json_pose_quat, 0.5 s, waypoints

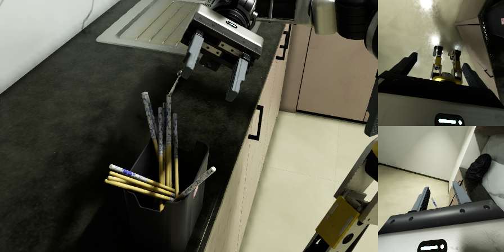R 468 -78 302, 63 76 -14, 73 -53 43, 56. L 341 151 295, 0 0 -100, 0 -100 0, 110. Camera 732 363 596, -38 -72 -59, -89 46 1
{"right": {"position": [0.468, -0.078, 0.302], "rotation": [0.137, -0.594, -0.466, -0.641], "gripper": 0.056}, "left": {"position": [0.341, 0.151, 0.295], "rotation": [0.000, 1.000, 0.000, 0.000], "gripper": 0.110}}

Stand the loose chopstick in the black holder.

{"right": {"position": [0.466, -0.081, 0.321], "rotation": [0.138, -0.596, -0.465, -0.640]}}
